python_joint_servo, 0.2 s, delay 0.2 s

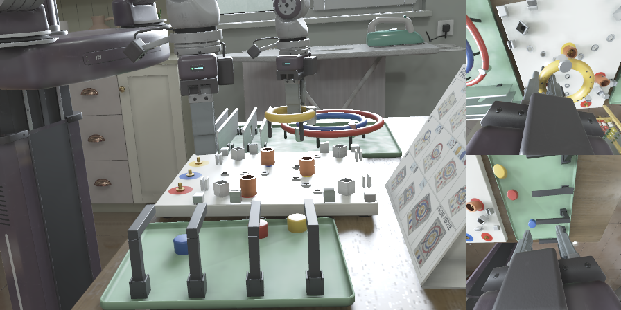R joints 7 38 7 113 1 21 -33, 429 -231 201, 0 0 -100, 43 -90 0, 50. L joints 3 26 44 90 -1 20 -4, 420 212 152, 1 1 -100, -3 -100 -1, 21. Torso joints 780. Base. Camera 767 -855 383, -41 87 -28, 91 41 -7
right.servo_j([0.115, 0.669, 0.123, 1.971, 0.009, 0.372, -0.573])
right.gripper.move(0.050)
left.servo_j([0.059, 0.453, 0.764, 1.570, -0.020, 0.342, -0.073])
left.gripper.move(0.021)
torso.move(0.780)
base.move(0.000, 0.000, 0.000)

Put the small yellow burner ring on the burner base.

right.servo_j([0.116, 0.668, 0.123, 1.973, 0.011, 0.371, -0.576])
left.servo_j([-0.052, 0.595, 0.793, 1.480, 0.027, 0.261, -0.045])
left.gripper.move(0.000)
